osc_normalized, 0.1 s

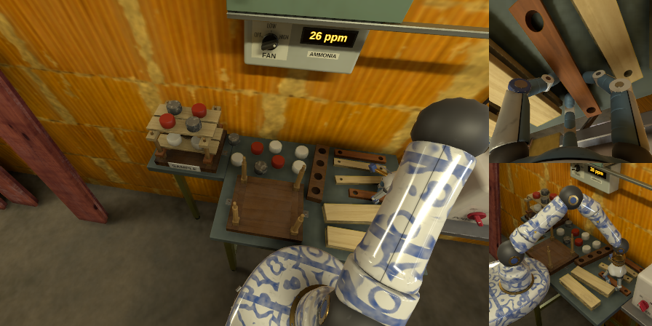R 504 -185 815, 0 0 -100, 62 -78 -1, 39, tips 0 -27 146, 26 15 146, -23 11 146. Base. Head 18 55. Camera 9 173 1556, 55 17 -82, 30 -95 0

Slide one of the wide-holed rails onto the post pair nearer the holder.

[-0.001, 0.003, 0.059, 0.000, 0.000, 0.000, 0.68, 0.000, 0.000, 0.000, -0.006, -0.007, -0.004, 0.004, 0.007, 0.000, 0.000, 0.000, 0.000, 0.000, 0.000]
